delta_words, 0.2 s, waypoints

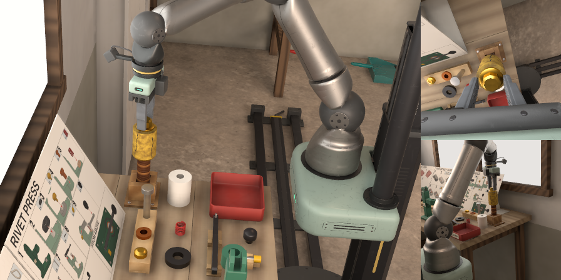R -82 842 1373, 0 100 0, 23 0 97, 42. Camera 1064, 4 54 84, 100 -8 0

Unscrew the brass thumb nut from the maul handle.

R cw 27
